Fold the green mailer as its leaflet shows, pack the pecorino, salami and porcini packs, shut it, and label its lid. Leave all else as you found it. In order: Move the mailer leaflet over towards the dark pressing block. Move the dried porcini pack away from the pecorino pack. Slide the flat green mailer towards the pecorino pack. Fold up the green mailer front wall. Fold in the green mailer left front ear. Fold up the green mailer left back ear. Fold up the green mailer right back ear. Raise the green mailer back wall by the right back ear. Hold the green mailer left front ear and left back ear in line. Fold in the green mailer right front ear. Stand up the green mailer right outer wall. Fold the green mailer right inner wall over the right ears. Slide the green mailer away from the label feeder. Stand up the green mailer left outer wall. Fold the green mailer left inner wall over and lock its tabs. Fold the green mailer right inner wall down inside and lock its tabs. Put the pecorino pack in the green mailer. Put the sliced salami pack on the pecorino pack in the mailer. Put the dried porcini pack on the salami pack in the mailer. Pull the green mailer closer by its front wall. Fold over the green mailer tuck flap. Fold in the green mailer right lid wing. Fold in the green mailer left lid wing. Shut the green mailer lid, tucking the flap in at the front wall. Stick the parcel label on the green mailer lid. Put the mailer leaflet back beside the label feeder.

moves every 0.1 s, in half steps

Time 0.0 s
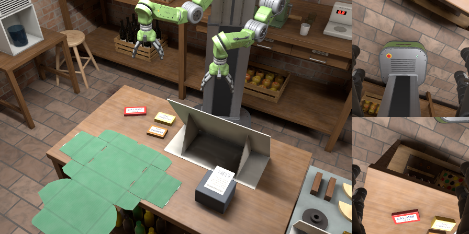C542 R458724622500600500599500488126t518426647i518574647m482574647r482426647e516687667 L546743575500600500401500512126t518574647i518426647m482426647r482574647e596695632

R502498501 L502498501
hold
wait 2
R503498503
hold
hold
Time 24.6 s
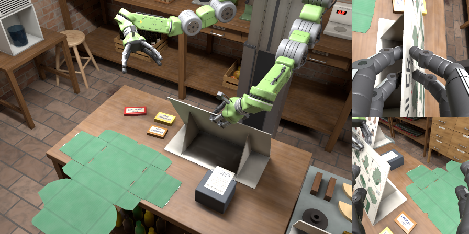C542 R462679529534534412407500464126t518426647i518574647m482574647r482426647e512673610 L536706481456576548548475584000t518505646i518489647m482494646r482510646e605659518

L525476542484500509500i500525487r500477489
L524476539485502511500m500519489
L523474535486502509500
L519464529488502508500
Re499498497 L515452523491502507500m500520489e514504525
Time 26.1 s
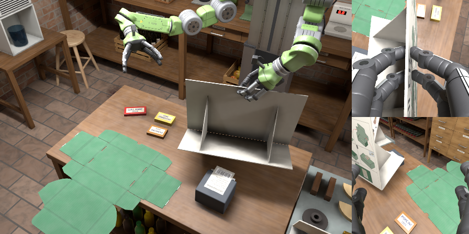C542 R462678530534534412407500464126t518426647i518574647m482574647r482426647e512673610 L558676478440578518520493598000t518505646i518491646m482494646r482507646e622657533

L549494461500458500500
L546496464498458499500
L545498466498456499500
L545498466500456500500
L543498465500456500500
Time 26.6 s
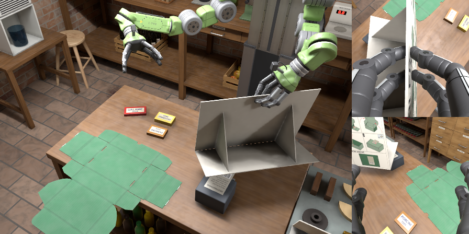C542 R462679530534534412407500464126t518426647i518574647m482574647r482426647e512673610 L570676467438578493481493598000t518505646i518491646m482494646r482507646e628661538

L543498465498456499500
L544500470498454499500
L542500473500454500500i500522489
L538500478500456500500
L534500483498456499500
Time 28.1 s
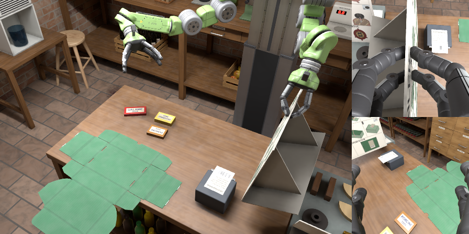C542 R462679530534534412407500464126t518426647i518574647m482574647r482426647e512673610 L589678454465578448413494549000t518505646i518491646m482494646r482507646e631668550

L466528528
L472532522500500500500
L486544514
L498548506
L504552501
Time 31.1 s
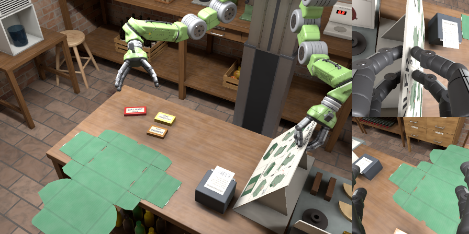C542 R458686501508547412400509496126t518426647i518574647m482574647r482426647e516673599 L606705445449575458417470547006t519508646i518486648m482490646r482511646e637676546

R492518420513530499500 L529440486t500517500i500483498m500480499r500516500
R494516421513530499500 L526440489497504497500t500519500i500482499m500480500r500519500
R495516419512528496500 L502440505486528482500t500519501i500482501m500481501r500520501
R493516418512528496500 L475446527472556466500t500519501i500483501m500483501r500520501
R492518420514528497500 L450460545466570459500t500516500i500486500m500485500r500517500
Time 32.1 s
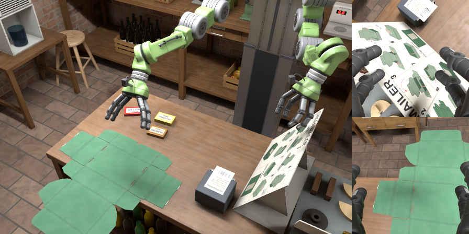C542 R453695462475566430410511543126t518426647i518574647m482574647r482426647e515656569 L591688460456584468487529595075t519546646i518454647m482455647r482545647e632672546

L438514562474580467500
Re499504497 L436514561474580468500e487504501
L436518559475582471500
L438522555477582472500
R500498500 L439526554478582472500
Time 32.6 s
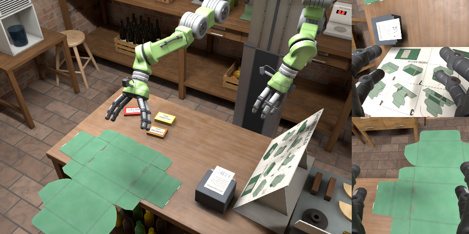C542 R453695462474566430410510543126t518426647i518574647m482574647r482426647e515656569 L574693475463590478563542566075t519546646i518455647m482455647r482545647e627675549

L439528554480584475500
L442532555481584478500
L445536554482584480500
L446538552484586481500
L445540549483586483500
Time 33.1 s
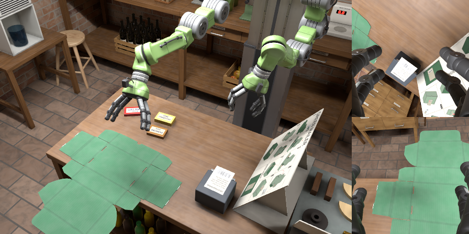C542 R453695462474566430410510543126t518426647i518574647m482574647r482426647e515656569 L560702488469594487595531501075t519546646i518455647m482455647r482545647e620678550

L447546548485588483500
L450552547487588484500
L453554544488588487500
L454558542489588489500
L460562538490588492500
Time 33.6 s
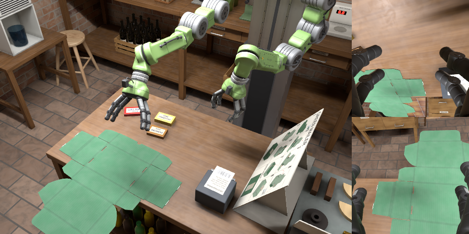C542 R453695462474566430410510543126t518426647i518574647m482574647r482426647e515656569 L544717501478598498561512422075t519546646i518455647m482455647r482545647e613683550

L466566534492590493500
L470572529493590495500
L475576525495590496500
L483580517496590499500
L489576511497584501500
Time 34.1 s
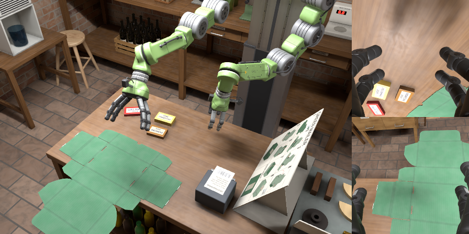C542 R453695462474566430410510543126t518426647i518574647m482574647r482426647e515656569 L536737508487599508484506402075t519546646i518455647m482455647r482545647e606689548

L498548506497552501500
L502514501497518501500
hold
L504498501
hold
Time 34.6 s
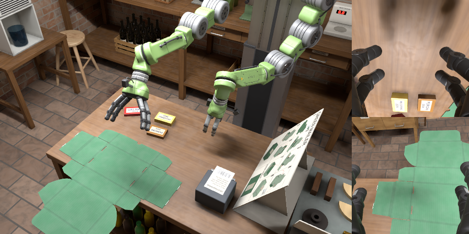C542 R453695462474566430410510543126t518426647i518574647m482574647r482426647e515656569 L536743509488599510461505408075t519546646i518455647m482455647r482545647e605690548

hold
B501497500
B505489500
B511478501
B516466501
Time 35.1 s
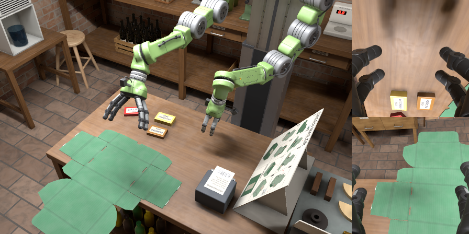C542 R452695462474566430410510543126t518426647i518574647m482574647r482426647e510656570 L534743509488599510461505408075t519546646i518455647m482455647r482545647e600690548

B520457501
B523449501
B525445502
B526443502
B525446502
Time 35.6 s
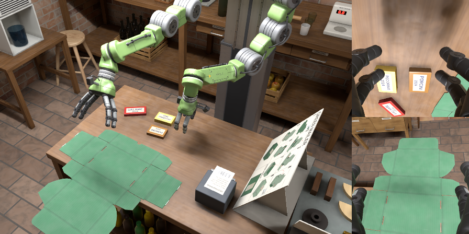C542 R420696466475566430410511543126t518426647i518574647m482574647r482426647e481656574 L502744514488599510462505408075t519546646i518455647m482455647r482545647e572690553

B523450502
B520457501
B516466501
B511476501
B506487500
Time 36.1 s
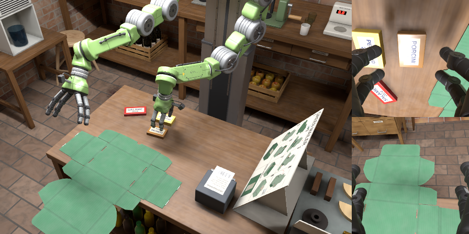C542 R397696469475566429410511542126t518426647i518574647m482574647r482426647e458656577 L479744517489599510462505407075t519546646i518455647m482455647r482545647e549690557

hold
hold
hold
hold
hold
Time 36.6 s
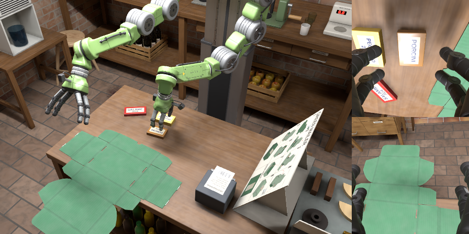C542 R398695469474566429410510542126t518426647i518574647m482574647r482426647e457656577 L480743517488599510462505407075t519546646i518455647m482455647r482545647e548690557

hold
hold
hold
hold
L504504501500500500500
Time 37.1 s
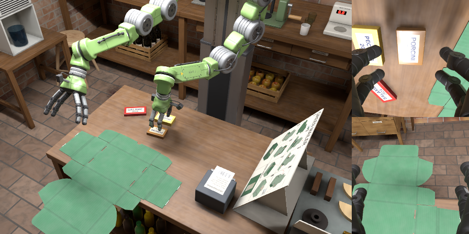C542 R396695469475566429410511542126t518426647i518574647m482574647r482426647e457656577 L478743517488599510462505408075t519546646i518455647m482455647r482545647e548690557

L488534504504500495500
L474564507506498490500
L476572508505498491500
L486562508
L496550505
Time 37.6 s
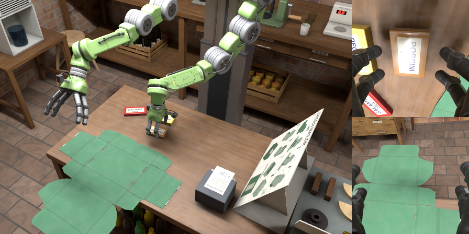C542 R396696469475566429410511542126t518426647i518574647m482574647r482426647e457656577 L474758518494599514464511408075t519546646i518455647m482455647r482545647e541689554

L501538503
L504520501
hold
hold
hold
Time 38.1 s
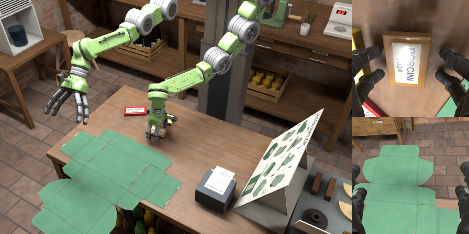C542 R397695469475566429410510542126t518426647i518574647m482574647r482426647e457656577 L474762518493599513463510407075t518545646i518455647m482455646r482545647e541690554

Lt500497501i500503500m500503500r500497500
Lt500494501i500505500m500505500r500495500
Lm500505500
Lt500495500i500505500m500505500r500495500
L505504504503500499500t500495500i500505500m500505500r500495500
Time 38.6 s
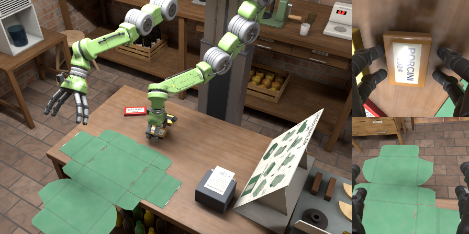C542 R397695469475566429410510542126t518426647i518574647m482574647r482426647e457656577 L473762518493599513463509407067t518542647i518459647m482459647r482541647e541690554

Lt500495500i500505500m500505500r500495500
Lt500495500i500505500m500505500r500495500
Lt500495500i500505500m500505500r500495500
Lt500495500i500505500m500505500r500495500
Lt500495500i500501500m500499500r500500499
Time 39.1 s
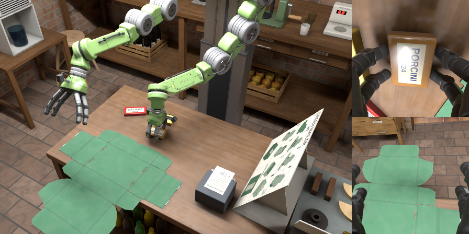C542 R397695469475566429410510542126t518426647i518574647m482574647r482426647e457656577 L473762518494599513463509407057t518538647i518465647m482465647r482536647e541690554

Lt500495500m500499500r500500499
Lt500495500
Lt500497500i500506499m500505500r500494500
Lt500493499i500512498m500512498r500489499
Lt500489498i500519496m500518497r500483497
Li500517496m500516497
L505498504
L505476504i500515497
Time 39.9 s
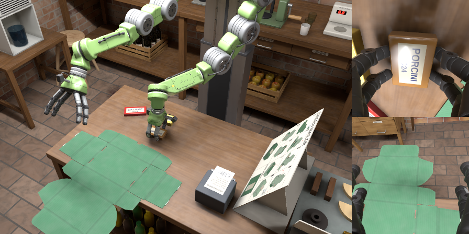C542 R397695469475566429410510542126t518426647i518574647m482574647r482426647e457656577 L474762518494599513463510407052t518536647i518467646m482467646r482535646e541690554

L507452503500496500500
L523440500500484500500
L547446501501468498500
L572464498502450501500
L589486496502436501500
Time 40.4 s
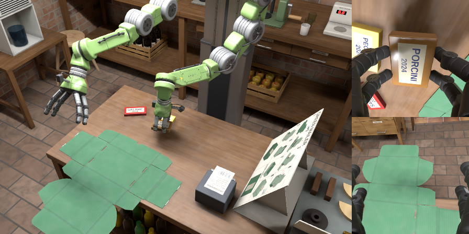C542 R396695469475566429410511542126t518426647i518574647m482574647r482426647e457656577 L482750518491599511485510402052t518536647i518467646m482467646r482535646e550692558

L600500498503428499500
L600500496501426498500
L598500495501426498500
L598500497501428498500
L597500499501428498500
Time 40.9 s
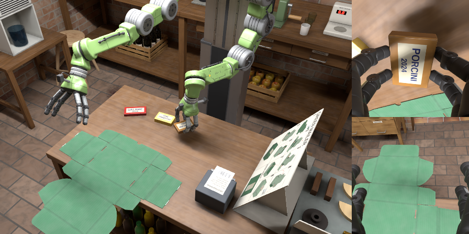C542 R397695469475566429410510542126t518426647i518574647m482574647r482426647e457656577 L508750517485599504549511414052t518536647i518467646m482467646r482535646e570696570

R501498503 L595500498500428500500
L591506498500428500500
L582516497499432497500
L561530498499452497500
L537544499501478498500
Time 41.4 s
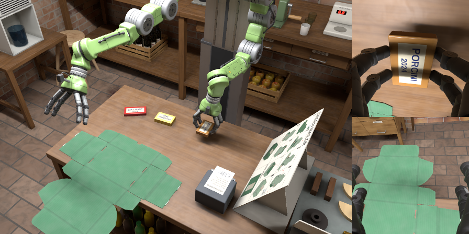C542 R397695469475566429410510542126t518426647i518574647m482574647r482426647e457656577 L530754516486599495590511457052t518536647i518467646m482467646r482535646e581696583

L517550500500494500500
L506546502
L501528503
hold
hold
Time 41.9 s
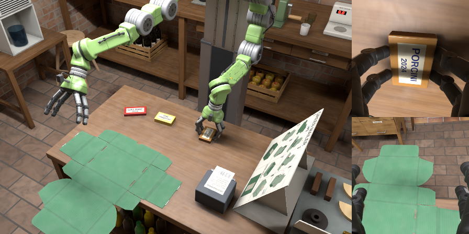C542 R397695469475566429410510542126t518426647i518574647m482574647r482426647e457656577 L532762516486599494591510459052t519536646i518467647m482467646r482535646e582698585

L501502503500500500500
hold
Lm500514497
Lt500497501i500507500m500507500r500492500
Lt500512504i500493503m500493503r500506503
Lt500529502i500473503m500473503r500524503
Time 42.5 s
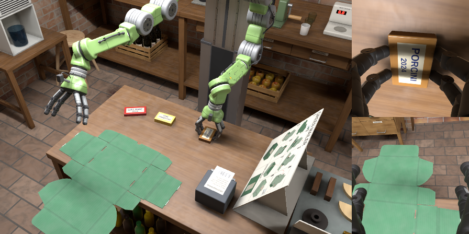C542 R397695469475566429410510542126t518426647i518574647m482574647r482426647e457656577 L532762516487599494591510460055t519536648i518465648m482465647r482535647e582698584

Lt500535500i500466500m500466500r500538500
Lt500533498i500471498
Lt500519497i500480496m500481496
Lt500511497m500490498r500507498
Lt500508497
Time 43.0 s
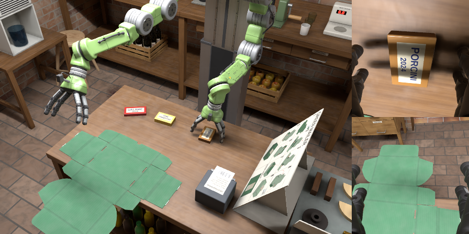C542 R396696469475566429410511542126t518426647i518574647m482574647r482426647e457656577 L532762516488599494591509460126t519571648i518428647m482428647r482573647e582698584

hold
L503494503t500496499i500503500m500503500r500498499
L503454503t500486501i500509500m500509500r500492500e500498500
L497410497t500485501i500512500m500511500r500489500e496492494
L476404474493502506500t500488501i500511500m500511500r500489500
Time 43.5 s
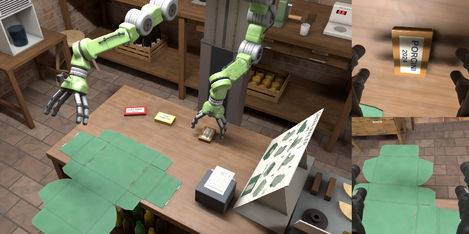C542 R397695469475566429410510542126t518426647i518574647m482574647r482426647e457656577 L532753515486599494591510460114t518565647i518435647m482434647r482566647e582697584

L451418449488504510500t500493500i500511500m500511500r500489500
L435432434485506511500t500495500i500511500m500511500r500490500
L429440428485506511500t500496500i500511500m500511500r500489500
L428444425484506513500t500495500i500504500m500504500r500491500
L429448428484506513500t500493500i500504500m500504500r500496500
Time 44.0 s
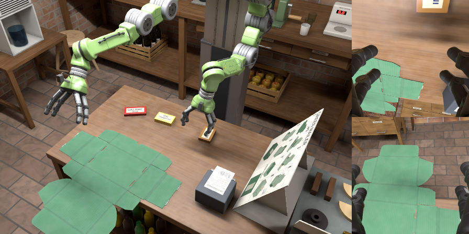C542 R397695469475566429410510542126t518426647i518574647m482574647r482426647e457656577 L517737500478596484588513455091t518556647i518449647m482448647r482552647e573695570

L429450428482504512500t500496500i500501500m500500499r500500499
L429450428482504512500t500500501i500508500m500508500r500494500
L429450428482504512500t500501500i500501500m500501500r500499500
L430452426483504511500t500499500
L426452424481504510500t500494499i500505500m500506500r500494500
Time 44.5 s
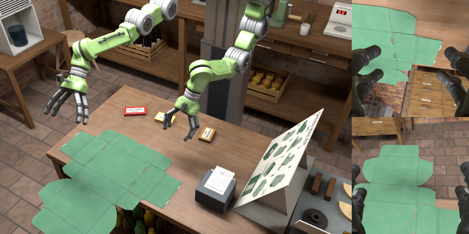C542 R397695469475566429410510542126t518426647i518574647m482574647r482426647e457656577 L496722477466589470584515448083t518552647i518453647m482452647r482547647e561690555

L426454424480504512500t500497500i500499500m500500499r500501500
L427454427480504512500t500497500i500504500m500504500r500496500
L430454426480504512500i500497500m500497500r500503500
L430454426480504512500
L428454425481504510500
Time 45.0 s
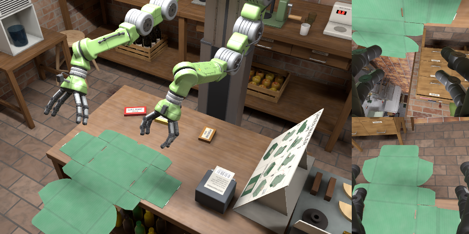C542 R397695469475566429410510542126t518426647i518574647m482574647r482426647e457656577 L478711458458581459581514443077t518548647i518454647m482454647r482545647e549682541

L426454424481504510500
L426456424480504512500
L426456424480502512500
L434458432481502510500
L460472459
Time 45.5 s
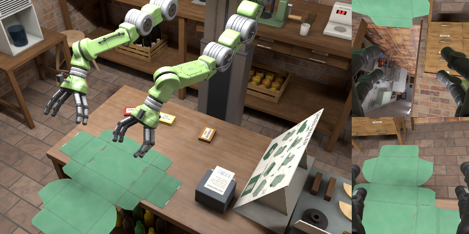C542 R396696469475566429410510542126t518426647i518574647m482574647r482426647e457656577 L456698435449568447578511438079t518548647i518453647m482453647r482547647e536667528

L490490488
L504498501497500501500
L505498504
L503500503
R501506503e496504494 L501506503e498506495
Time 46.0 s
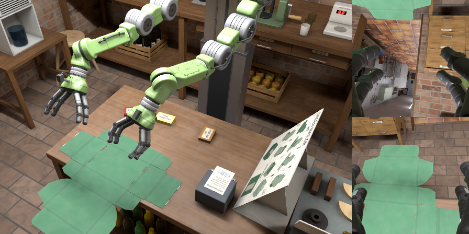C542 R397695469475566429410510542126t518426647i518574647m482574647r482426647e457656577 L454697433448566446578510438079t518548647i518453647m482453647r482547647e535666527

R501516503e496514494 L502516501e498518495
R501528503e498526495 L502530501e498528495
R502536501e498536495 L502536501e497534497
R504548501e498546495 L503548503e499544497
R503554503e497548497 L503556503e499548497
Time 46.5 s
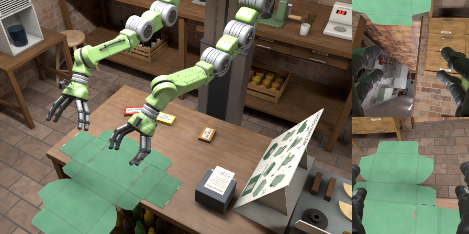C542 R397705469475566429410510542126t518426647i518574647m482574647r482426647e457665577 L454706433448566446578510438079t518548647i518453647m482453647r482547647e535675526

R503554503e497546497 L503556503e499546497
R503548503e497544497 L503548503e497542497
R503542503e498542495 L501540503e497540497
R503542503e498542495 L501542503e498540495
R501542503e498542495 L503542503e497540497
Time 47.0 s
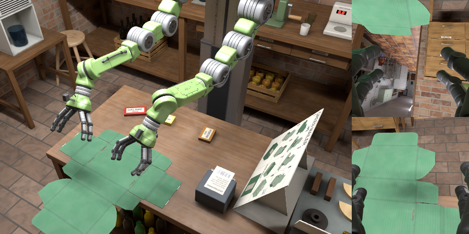C542 R397718469475566429410510542126t518426647i518574647m482574647r482426647e457678578 L454720433448566446578510438079t518548647i518453647m482453647r482547647e535688527

R502540501e496540494 L504542501e497538497
R502538501e498538495 L502540501e498538495
R503544503e497540497 L501544503e497540497
R503544503e497542497 L503542503e497540497
R503538503e497540497 L503538503e497538497
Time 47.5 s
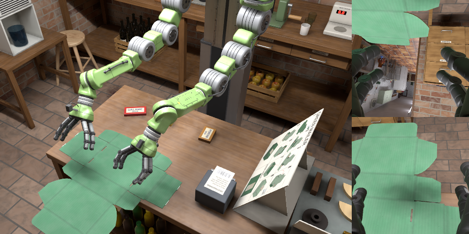C542 R397730469475566429410510542126t518426647i518574647m482574647r482426647e457690577 L454732433448566446578510438079t518548647i518453647m482453647r482547647e535700527

R503536503e498538495 L502536501e498536495
R503538503e498538495 L501538503e498536495
R501532503e498534495 L503530503e497534497
R502518501e496524494 L503518503e497526497
L502506501
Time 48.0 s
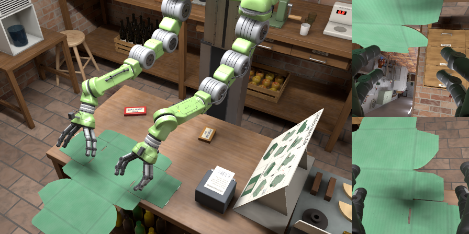C542 R397739469475566429410510542126t518426647i518574647m482574647r482426647e457700577 L454741433448566446578510438079t518548647i518453647m482453647r482547647e535710526

R503498503
hold
L503500503
hold
R500506500 L502504501
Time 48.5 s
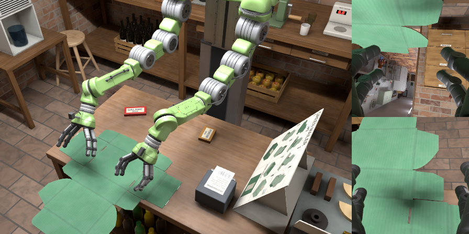C542 R397739469475566429410510542126t518426647i518574647m482574647r482426647e457700577 L454741433448566446578510438079t518548647i518453647m482453647r482547647e535710526

R492530499 L504526491
R482554497 L505550481
R479558498 L504554478
R485550499500502500500 L504546484
R495542502 L503536497
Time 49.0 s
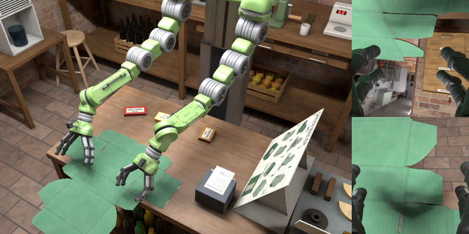C542 R392751468475566430410511543126t518426647i518574647m482574647r482426647e454700575 L454752428448566446578510438079t518548647i518453647m482453647r482547647e535709523

R504538506 L504534506
R508534507 L503532510
R509532505 L501530509
R507520503 L502520507
hold
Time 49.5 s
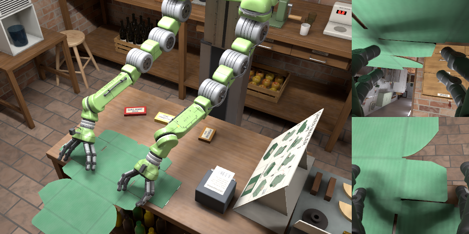C542 R393759468474566430410510543126t518426647i518574647m482575646r482426647e454702574 L454760429448566446578510438079t518548647i518453647m482453647r482547647e535710524

hold
R502506505
hold
Rm500499501
hold
L499498502
Rm500499500 L499498504
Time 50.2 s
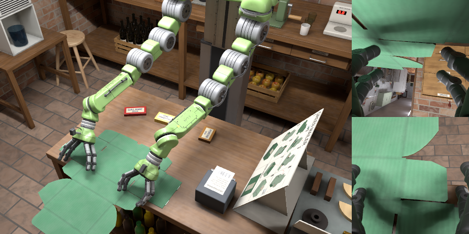C542 R393759468473566430410509543126t518426647i518574647m482574647r482426647e454702574 L454760429448566446578510438079t518548647i518453647m482453647r482547647e535710524

hold
hold
hold
R512502507 L500500511
R524500511499498497500 L502500522
R537500521 L519498529
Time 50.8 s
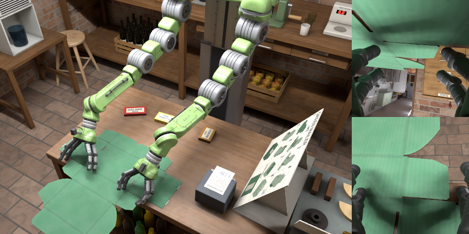C542 R395759469474566430410509543126t518426647i518574647m482575646r482426647e456704576 L454760431448566446578510438079t518548647i518453647m482453647r482547647e535712526

R547500529499500497500m500498501 L537500531
R552500531499502497500 L550502532
R555500530m500497501 L551502530502502501500t501501500
R553500529 L548502527t501501499
R551500530501502498500 L546502526
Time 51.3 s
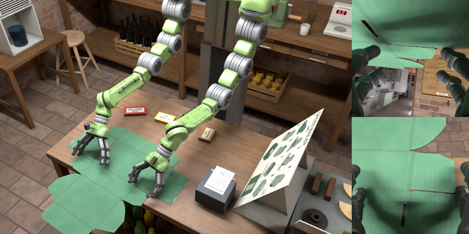C542 R407759476473566430410510543126t518426647i518574647m482574646r482426647e466715586 L465760439447566446577510437079t518548647i518453647m482453647r482547647e544724534

R549500529 L545502528
R551500530m500498501 L545502528500502500500
R551500528 L545502528
R544500525498502499500 L540502524
R528500515 L525502514
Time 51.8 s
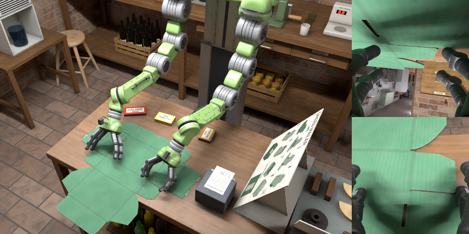C542 R419759484473566430411510544126t518426647i518574647m482574646r482426647e475721595 L476760446447566447576510436080t519548646i518453647m482453647r482547647e553732542

R510496506 L509498504
R496478499501500498500m500497501 L501478496t500500501
R491458496 L501458492
R494464500m500501500 L500462494
L502484501
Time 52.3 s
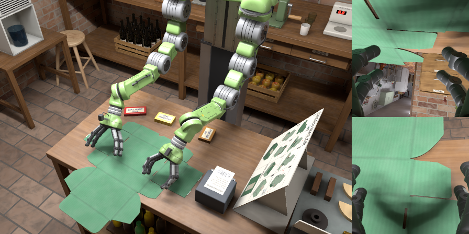C542 R419754484473566430411511544126t518426647i518574647m482572647r482426647e474719595 L477754445447566447576510436080t519549647i518453647m482453647r482547647e553730541

hold
hold
hold
hold
R499498502
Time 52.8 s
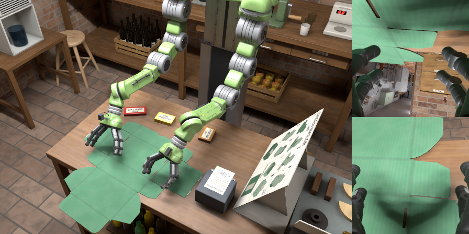C542 R419754484473566430411511545126t518426647i518574647m482574647r482426647e474719595 L477754445447566447576510436080t519548647i518453647m482453647r482547647e553730541

hold
hold
R501500503
hold
hold
R541502494527506491500 L504496551523478502500t500494498i500505497m500505497r500495497
